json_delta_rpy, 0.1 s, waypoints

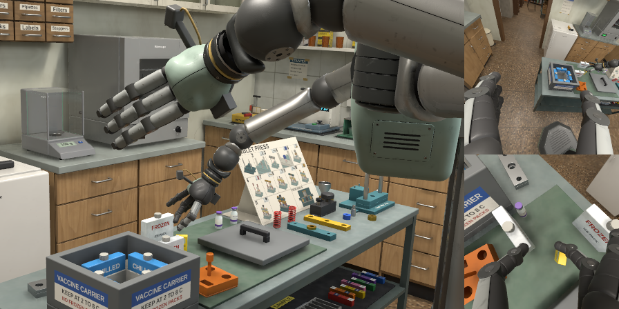R 626 -420 130, 50 28 -82, 52 -86 2, 42, tips 0 -31 145, 23 103 129, 0 29 146, -23 103 129. L 380 379 568, 73 -45 -52, -44 -89 14, 126, tips 0 76 145, 23 -74 147, 0 -74 147, -23 -74 147. Base. Camera 87 1114 678, 24 -95 -20, -97 -25 5

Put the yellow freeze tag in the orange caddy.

{"right": {"position": {"x": 5.1, "y": -35.6, "z": -13.7}, "rotation": {"roll": 1.8, "pitch": -3.2, "yaw": -12.2}, "grip": 0.34, "thumb": {"thumb_x": 0.0, "thumb_y": 0.1, "thumb_z": 0.3}, "index": {"index_x": 0.0, "index_y": 0.1, "index_z": -0.1}, "middle": {"middle_x": 0.0, "middle_y": 1.0, "middle_z": 0.2}, "ring": {"ring_x": 0.0, "ring_y": 0.1, "ring_z": -0.1}}, "left": {"position": {"x": 0.2, "y": 0.6, "z": -0.2}}, "base": {"forward": 0.0, "left": 0.7, "turn_left": 0.0}}
